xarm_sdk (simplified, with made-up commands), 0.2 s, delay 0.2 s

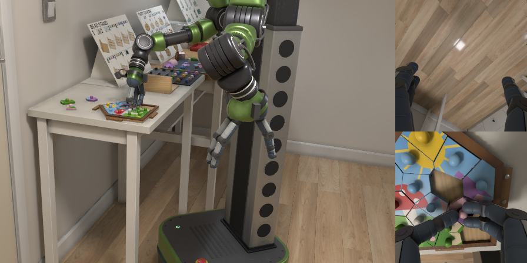R 349 -150 16, 1 0 -100, -60 -80 -1, 4, tips 0 -11 129, 12 10 131, -12 10 130. L 341 703 170, 0 0 -100, -100 0 0, 126, tips 0 75 145, 12 -74 147, -12 -74 147. Base. Camera 831 1563 589, -38 -86 -35, -92 38 6
right.set_servo_cartesian([348.5, -149.7, 15.9, -179.5, -0.4, -37.0])
right.set_gripper_position(29)
right.move_thumb(0.0, -11.5, 128.6)
right.move_index(11.5, 10.2, 130.7)
right.move_middle(-11.5, 9.7, 130.3)
left.set_servo_cartesian([341.0, 702.6, 170.4, 179.9, -0.1, -90.0])
left.set_gripper_position(850)
left.move_thumb(0.0, 75.2, 145.4)
left.move_index(11.5, -74.1, 146.5)
left.move_middle(-11.5, -74.1, 146.5)
base.move(0.0, 0.0, 0.0)

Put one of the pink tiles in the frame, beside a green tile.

right.set_servo_cartesian([348.5, -149.1, 17.5, -179.5, -0.4, -37.0])
right.set_gripper_position(62)
right.move_thumb(0.0, -14.3, 128.6)
right.move_index(11.5, 12.1, 130.8)
right.move_middle(-11.5, 11.7, 130.8)
left.set_servo_cartesian([340.9, 702.7, 170.4, 179.9, -0.1, -90.0])
